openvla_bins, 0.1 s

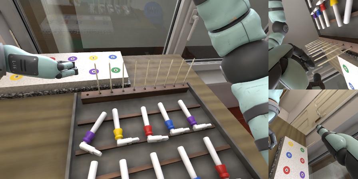R -96 -181 281, -33 63 70, -93 -36 -11, 25, tips 46 87 63, 22 121 81, 3 129 86. L -168 -58 319, 10 -27 96, -98 -19 5, 7, tips 15 -25 91, 15 -53 92, 6 -37 62. Base. Head -14 23. Camera 375, 10 -70 -71

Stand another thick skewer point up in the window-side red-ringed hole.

128 128 128 128 128 128 79 128 128 128 128 128 128 128 128 128 132 134 135 128 128 128 25 128 128 128 128 128 128 128 128 128 128 128 128 128 128
